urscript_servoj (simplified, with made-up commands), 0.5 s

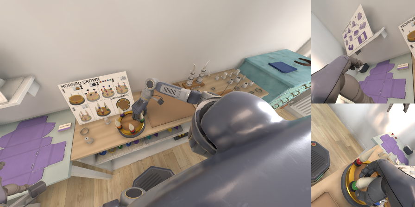R joints 60 59 -88 88 93 -77 -71, 430 -182 110, 0 0 -100, -6 100 0, 30, tips 15 24 124, 24 69 125, 6 70 126, -10 41 66, -21 39 60. L joints -81 29 127 141 22 -66 -44, 400 328 264, 54 17 -82, -79 -24 -57, 96, tips 15 12 123, 21 -106 124, 4 -106 125, -13 -107 122, -28 -104 102. Torso joints 622. Base. Head -37 52. Camera 93 -47 697, 50 -37 -79, -60 -80 0
right: servoj([1.0513, 1.0267, -1.5362, 1.5288, 1.6261, -1.3383, -1.2385])
right: rq_move(174)
right: set_thumb([0.015, 0.024, 0.124])
right: set_index([0.024, 0.069, 0.125])
right: set_middle([0.006, 0.070, 0.126])
right: set_ring([-0.010, 0.041, 0.066])
right: set_little([-0.021, 0.039, 0.060])
left: servoj([-1.4124, 0.5092, 2.2087, 2.4625, 0.3842, -1.1488, -0.7618])
left: rq_move(0)
left: set_thumb([0.015, 0.012, 0.123])
left: set_index([0.021, -0.106, 0.124])
left: set_middle([0.004, -0.106, 0.125])
left: set_ring([-0.013, -0.107, 0.122])
left: set_little([-0.028, -0.104, 0.102])
set_torso([0.622])
set_base([0.000, 0.000, 0.0000])
set_head([-0.6417, 0.9007])

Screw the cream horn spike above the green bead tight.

right: servoj([0.6908, 1.1572, -1.5145, 1.2086, 1.7535, -1.7370, -1.9636])
right: rq_move(201)
right: set_thumb([0.015, 0.029, 0.124])
right: set_index([0.024, 0.064, 0.125])
right: set_middle([0.006, 0.064, 0.126])
right: set_ring([-0.010, 0.040, 0.065])
right: set_little([-0.021, 0.039, 0.059])
left: servoj([-1.4112, 0.5080, 2.2079, 2.4666, 0.3841, -1.1533, -0.7594])
